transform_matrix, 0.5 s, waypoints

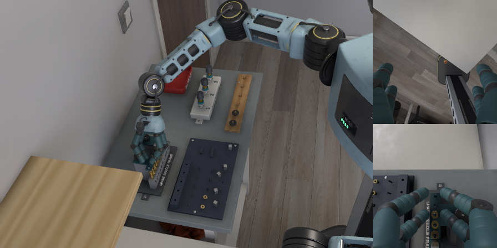R 566 -329 121, 33 47 -82, 82 -57 0, 14, tips 19 -15 131, 19 15 131, -19 16 131, -19 -16 131. L 443 260 285, 0 0 -100, 0 -100 0, 112, tips 19 66 131, 19 -66 131, -19 -66 131, -19 66 131. Base. Camera 628 460 1072, -16 -66 -73, -93 35 -11
right matrix: 0.469 0.820 0.327 0.566 0.673 -0.572 0.468 -0.329 0.571 0.001 -0.821 0.121; gripper: 0.014; thumb: 0.019 -0.015 0.131; index: 0.019 0.015 0.131; middle: -0.019 0.016 0.131; ring: -0.019 -0.016 0.131
left matrix: 1.000 0.001 -0.002 0.443 0.001 -1.000 0.000 0.260 -0.002 0.000 -1.000 0.285; gripper: 0.112; thumb: 0.019 0.066 0.131; index: 0.019 -0.066 0.131; middle: -0.019 -0.066 0.131; ring: -0.019 0.066 0.131
base: 0.000 0.000 0.000

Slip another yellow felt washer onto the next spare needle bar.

right matrix: 0.469 0.820 0.328 0.520 0.673 -0.572 0.468 -0.273 0.572 0.001 -0.821 0.125; gripper: 0.017; thumb: 0.019 -0.016 0.132; index: 0.019 0.017 0.132; middle: -0.019 0.017 0.132; ring: -0.019 -0.017 0.131
left matrix: 1.000 0.001 -0.001 0.442 0.001 -1.000 -0.001 0.260 -0.001 0.001 -1.000 0.285
